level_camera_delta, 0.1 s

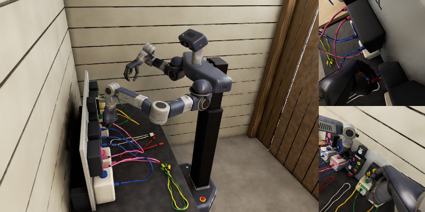R -174 608 1382, -11 96 -25, -86 -22 -45, 24, tips 15 27 124, 24 66 126, 6 66 125, -10 40 66, -21 39 60. L -311 766 1099, -40 77 50, -24 -61 75, 9, tips 15 -35 124, 24 -60 125, 6 -58 125, -10 -42 56, -22 -42 51. Base. Camera 1014, 1 51 86, 100 -2 0

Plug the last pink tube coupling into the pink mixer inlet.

R500500500500500500501t500500500i500500500m500500500r500500499l500500500 L496496499501500496491t502483494i499508497m499509496r500500500l500500500 B500500500
